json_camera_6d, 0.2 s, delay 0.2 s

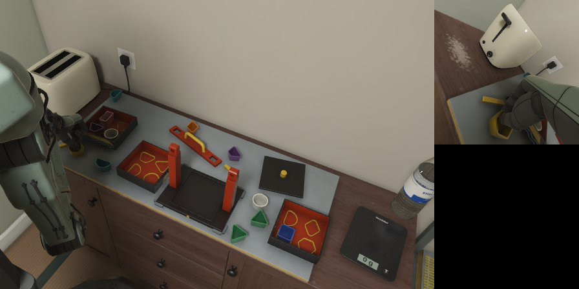R -515 -5 1274, 13 68 72, 1 -73 69, 0, tips 19 46 149, 22 66 151, 8 53 89, -13 48 79. Base. Camera 1798, 7 -69 -72
{"arm": {"position": [-0.515, -0.005, 1.274], "rotation": [-0.992, 0.082, 0.095, 0.005, -0.728, 0.686], "gripper": 0.000, "thumb": [0.019, 0.046, 0.149], "index": [0.022, 0.066, 0.151], "middle": [0.008, 0.053, 0.089], "ring": [-0.013, 0.048, 0.079]}, "base": [0.000, 0.000, 0.000]}

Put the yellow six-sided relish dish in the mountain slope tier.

{"arm": {"position": [-0.514, -0.009, 1.270], "rotation": [-0.992, 0.082, 0.094, 0.005, -0.728, 0.686], "gripper": 0.000, "thumb": [0.021, 0.058, 0.145], "index": [0.024, 0.055, 0.146], "middle": [0.008, 0.053, 0.085], "ring": [-0.013, 0.048, 0.076]}, "base": [0.000, 0.000, 0.000]}
